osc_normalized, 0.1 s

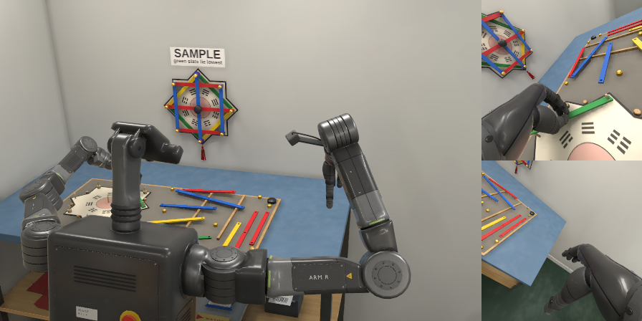R 365 -413 277, 0 0 -100, 100 0 0, 96, tips 15 -12 123, 21 106 124, 4 106 125, -13 107 122, -28 104 102. L 706 332 46, 5 -24 -97, -69 69 -21, 0, tips 15 -41 123, 23 -51 124, 6 -56 125, -10 -43 56, -22 -42 51. Base. Camera -782 -524 853, 88 26 -39, 28 -96 -3

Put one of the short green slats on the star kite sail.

[0.000, 0.000, 0.000, 0.000, 0.000, 0.000, -1.00, 0.000, 0.000, 0.000, 0.000, 0.000, 0.000, 0.000, 0.000, 0.000, 0.000, 0.000, 0.000, 0.000, 0.000, 0.000, 0.005, -0.003, 0.000, 0.000, 0.000, 0.000, 1.00, 0.000, 0.000, 0.000, 0.000, 0.000, 0.000, 0.000, 0.000, 0.000, 0.000, 0.000, 0.000, 0.000, 0.000, 0.000, 0.000, 0.000, 0.000]
